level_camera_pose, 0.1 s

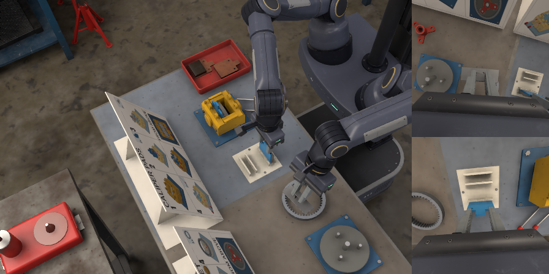R 94 1278 708, 0 100 0, -48 0 88, 34. L 168 1201 506, -28 93 -23, -62 0 78, 17. Base. Camera 1367, -6 86 50, 100 7 0
R523820427500600500452500588034 L542800376472593477438500578017 B500500500

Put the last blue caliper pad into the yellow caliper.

R523819427500600500452500588000 L542800376472593477438500578000
